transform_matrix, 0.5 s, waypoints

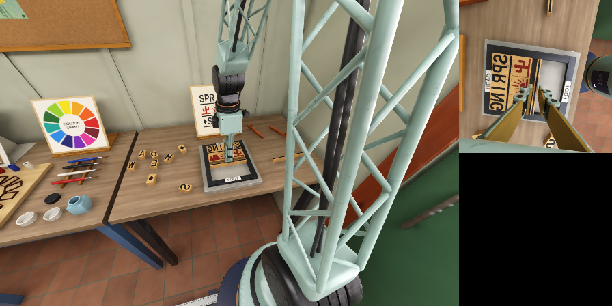R 506 -80 85, 0 0 -100, -96 29 0, 16. Base. Head -29 43. Camera 52 169 584, 64 -36 -68, -49 -87 0
matrix: -0.292 -0.956 0.003 0.506 -0.956 0.292 0.000 -0.080 0.000 -0.003 -1.000 0.085; gripper: 0.016
base: 0.000 0.000 0.000
head: -0.514 0.750

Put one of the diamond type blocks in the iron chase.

matrix: -0.312 -0.950 0.002 0.521 -0.950 0.312 -0.001 -0.028 0.000 -0.002 -1.000 0.083; gripper: 0.054
head: -0.512 0.751
